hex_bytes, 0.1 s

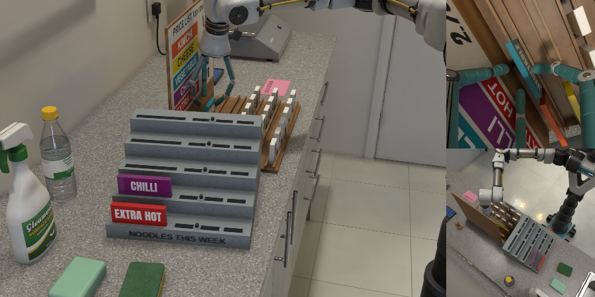R -44 642 1397, -14 98 14, 26 17 -95, 41, tips 0 -27 200, 23 13 199, -24 14 199. Base. Camera 728, 0 49 87, 100 0 0

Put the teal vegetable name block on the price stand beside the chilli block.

80B81586F800800800C39800800800800800800800800800800800800
